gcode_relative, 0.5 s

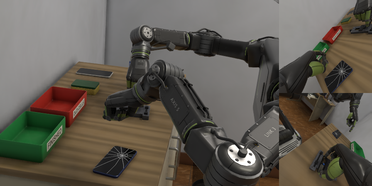R 463 -144 49, 0 0 -100, -16 99 0, 32, tips 15 13 124, 16 77 125, 6 45 63, -10 43 56, -22 42 50. L 462 201 107, 12 -6 -99, -90 41 -13, 0, tips 33 -78 95, 29 -110 121, 5 -41 64, -10 -37 58, -22 -37 54. Camera 260 1212 617, 14 -92 -37, -98 -18 7

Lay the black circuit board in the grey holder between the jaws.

T1 G91 G1 X0.1 Y-1.1 Z-6.6 A0.0 B0.1 C0.5 S17.2
